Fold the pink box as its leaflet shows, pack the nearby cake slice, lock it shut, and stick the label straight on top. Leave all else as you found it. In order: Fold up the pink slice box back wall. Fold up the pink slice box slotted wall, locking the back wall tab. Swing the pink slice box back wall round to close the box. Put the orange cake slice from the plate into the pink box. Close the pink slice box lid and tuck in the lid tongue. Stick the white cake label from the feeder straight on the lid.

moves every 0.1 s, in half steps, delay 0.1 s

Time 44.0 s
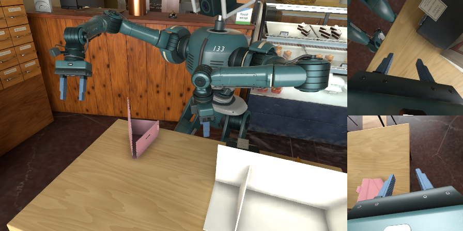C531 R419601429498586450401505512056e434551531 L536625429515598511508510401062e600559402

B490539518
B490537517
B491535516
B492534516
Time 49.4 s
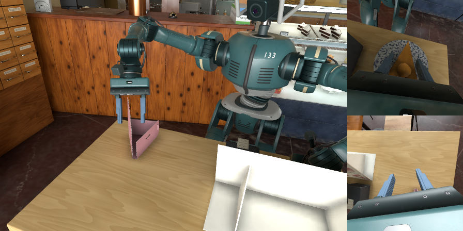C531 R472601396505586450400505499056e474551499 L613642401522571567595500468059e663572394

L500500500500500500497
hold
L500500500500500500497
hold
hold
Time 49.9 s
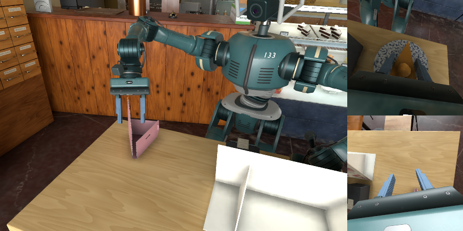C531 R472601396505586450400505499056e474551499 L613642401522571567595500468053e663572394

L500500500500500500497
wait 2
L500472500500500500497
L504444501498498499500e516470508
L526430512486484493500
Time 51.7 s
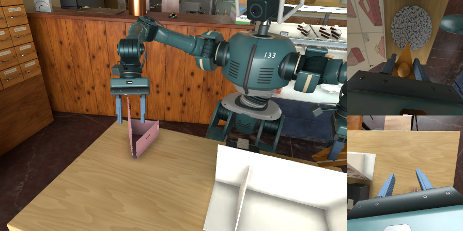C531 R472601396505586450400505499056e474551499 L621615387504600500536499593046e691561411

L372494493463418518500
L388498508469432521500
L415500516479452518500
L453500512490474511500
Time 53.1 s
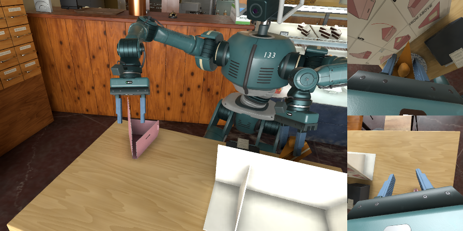C531 R472601397505586450400505499056e474551500 L590614387498595470467528590044e666547401

L500498500 B498486503
B497483504
B496479504
B495477505
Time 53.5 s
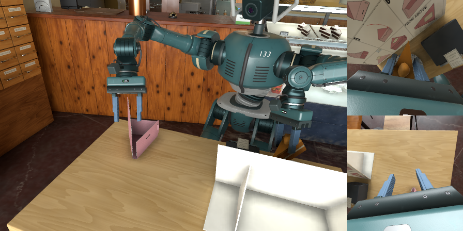C531 R468601399505586450400505498056e469551502 L587614390498595470466528590044e662547406

B495474506
B495471506
B495469507
B494467507
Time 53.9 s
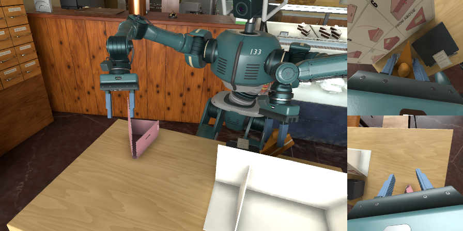C531 R462601404506587450400505497056e461551507 L581614397499595470465528589044e656547414

B493465508
B493463508
B493462508
B493461508
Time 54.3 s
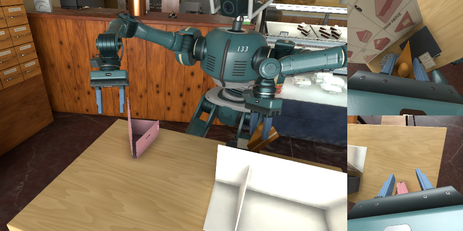C531 R453601411507586450400505495056e450551514 L572614407499595470463528588044e647547425

B493460508
B493459509
B493459509
B493460509
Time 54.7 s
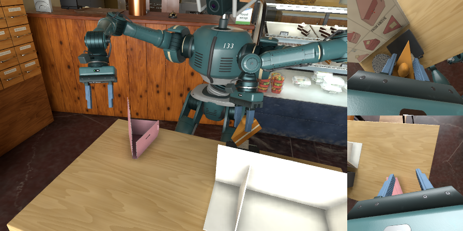C531 R442601419508586450400505492056e437551521 L561614417500595470460528588044e635547437

B492461508
B493462508
B493463508
L500500500 B494464508
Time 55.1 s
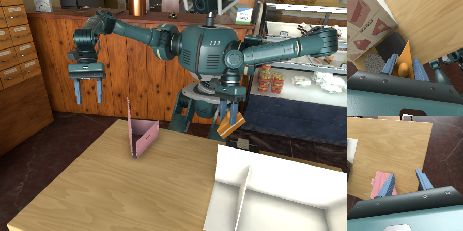C531 R433601425509586451401505490056e423551528 L552614426501595470458528587044e624547449

B494465508
B494468507
B494470506
B495473506
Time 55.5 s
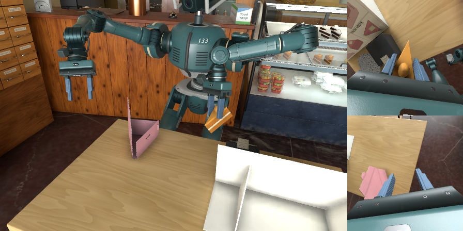C531 R422601432511586451401505487056e412551534 L541614436502595470456528586044e614547459

B496476505
B496479505
B496482504
B497485503
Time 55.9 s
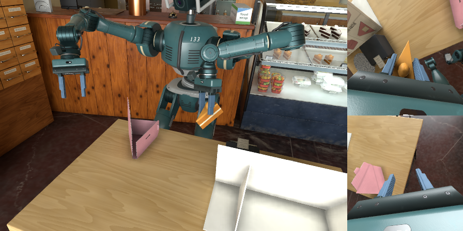C531 R416601436511586451401505486056e403551538 L535614441502595470455528585044e607547467

B498488502
B499492502
B499496501
hold
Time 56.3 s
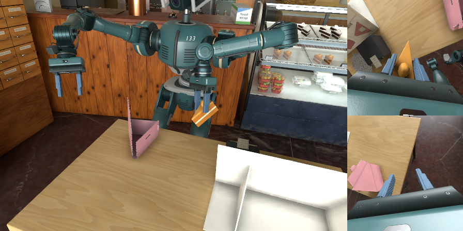C531 R412601438512586451401505485056e399551540 L531614445503595470454528584044e603547470

hold
hold
hold
R527510497503496503500 L467500509491484507500
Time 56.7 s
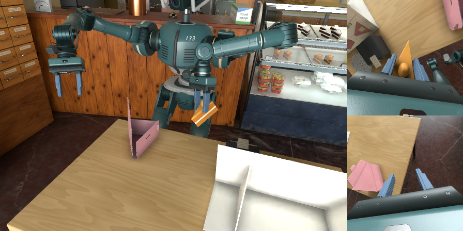C531 R412601438512586451401505485056e399551540 L531614445502595470454528584044e603547471

R557520496506492507500 L431500519482466515500
R589536501507490509500 L396502534476452523500
R607546510508490507500 L378502547471446532500e365464478
R599542515507492505500 L373504562469446538500e348466489
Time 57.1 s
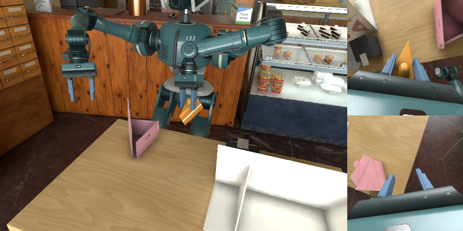C531 R425606438510589455402501480056e402550537 L514614450500591458431530565044e590543467

R574532514505494504500 L376504569470450540500e339478502
R540518508504496501500 L382506578474454542500e336490516
L386506577476458542500e342500529
L401508549480466537500e373512532
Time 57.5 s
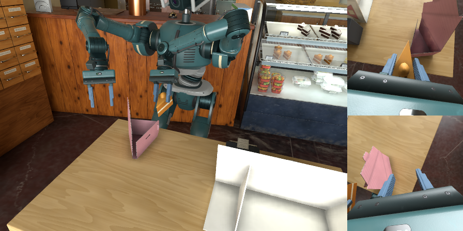C531 R439612440510591459403500476056e406548532 L489615466493579439406516531044e557538467

L417506510484474532500
L452506467491486520500
L480504444
L498502454
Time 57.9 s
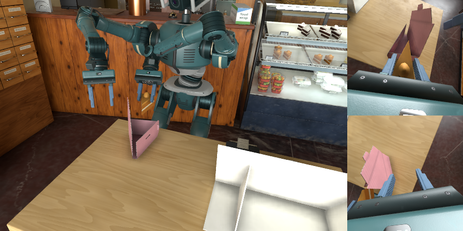C531 R438612440510591459403500476056e406549532 L474617466489570430401500515044e537542472

L500500483500500500500
hold
hold
L503498499
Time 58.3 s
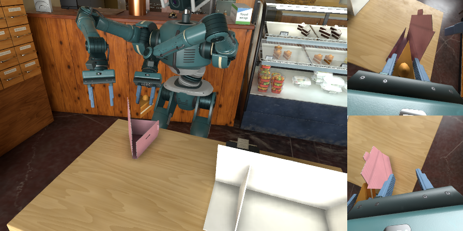C531 R439611440510591459403500476056e406549532 L474617462489570430401500515045e539543470

hold
hold
hold
L491502471
L483502443
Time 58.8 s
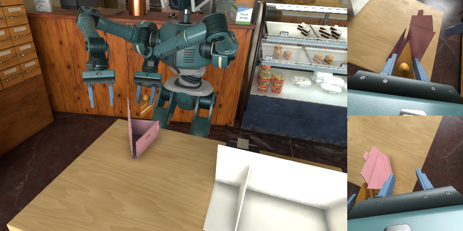C531 R439612440510591459403500476056e406549532 L474617462489570430401500515045e540542470

L485504426e513510488
L491506431e515510488
L497514445e510514489
L497524461
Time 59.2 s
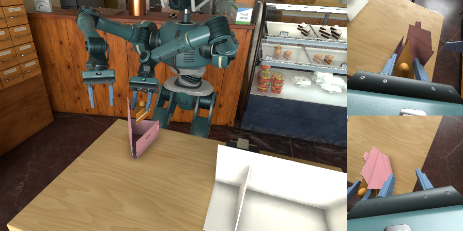C531 R438611440510591459403500476056e406548532 L471618450489571430401500515044e542545468

R500500500 L497540480
L500556496
L499566502
L500566500
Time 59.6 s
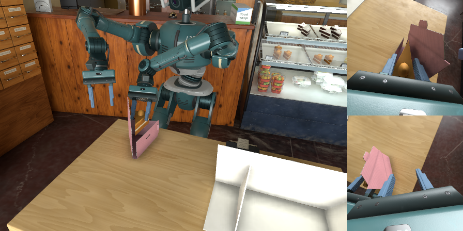C531 R439612440510591459403500476056e406549532 L471626443489571430401500515044e541551466

L502560501
L501550503e484528498
L499536502e487516501
L500522500
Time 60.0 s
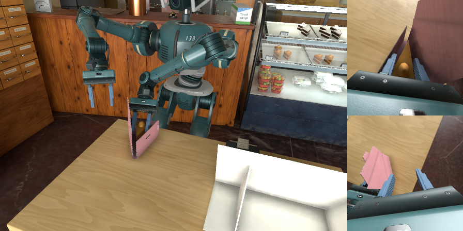C531 R439612440510591459403500476056e406549532 L471639444489571430401500515044e537558464

L500510500
L500502500
hold
hold
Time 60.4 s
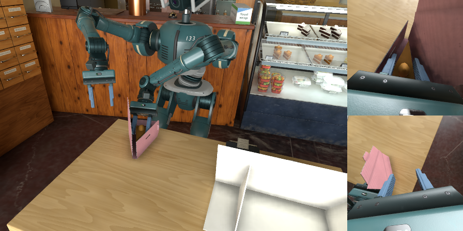C531 R439612440510591459403500476056e406549532 L471642443489571430401500515044e536560465

hold
hold
L502498501
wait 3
L500500500500500500507
hold
hold
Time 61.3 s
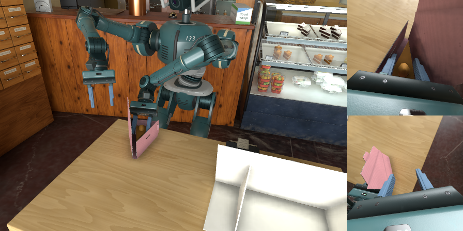C531 R439612440510591459403500476056e406549532 L471642443489571430401500515050e536560465

hold
hold
hold
L500494500
L500486500
